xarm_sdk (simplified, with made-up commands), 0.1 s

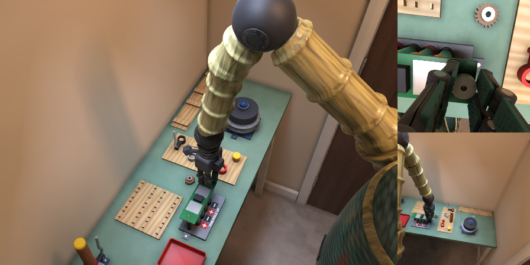R 584 -193 111, 0 1 -100, -16 -99 -1, 24. Base. Camera 280 463 1195, 30 -58 -76, -89 -45 0
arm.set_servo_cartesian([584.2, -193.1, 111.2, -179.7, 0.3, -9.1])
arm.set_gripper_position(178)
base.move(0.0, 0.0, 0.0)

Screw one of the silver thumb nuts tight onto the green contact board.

arm.set_servo_cartesian([584.4, -193.3, 111.0, -179.7, 0.3, -9.1])
arm.set_gripper_position(256)
